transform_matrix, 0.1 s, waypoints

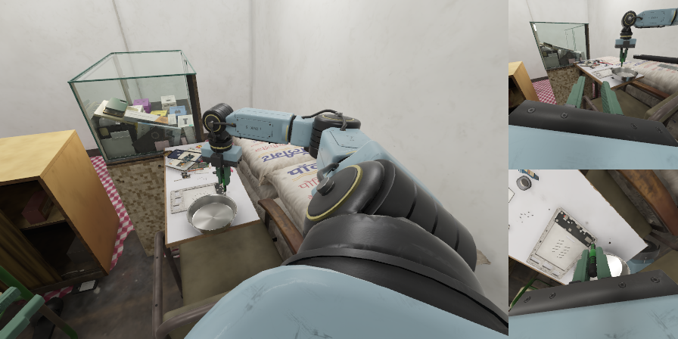R 393 -545 805, 1 1 -100, -99 -16 -1, 12. L 458 -69 873, 27 -96 0, -93 -26 -26, 30. Camera 59 -79 1236, 36 -74 -57, -90 -44 0
right matrix: 0.156 -0.988 0.006 0.393 -0.988 -0.156 0.011 -0.545 -0.010 -0.007 -1.000 0.805; gripper: 0.012
left matrix: -0.247 -0.932 0.266 0.458 -0.068 -0.257 -0.964 -0.069 0.967 -0.256 0.000 0.873; gripper: 0.030

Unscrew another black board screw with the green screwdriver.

right matrix: 0.529 -0.849 0.001 0.393 -0.849 -0.529 0.012 -0.545 -0.010 -0.007 -1.000 0.803; gripper: 0.000
left matrix: -0.262 -0.928 0.265 0.458 -0.073 -0.255 -0.964 -0.069 0.962 -0.272 -0.001 0.874; gripper: 0.031
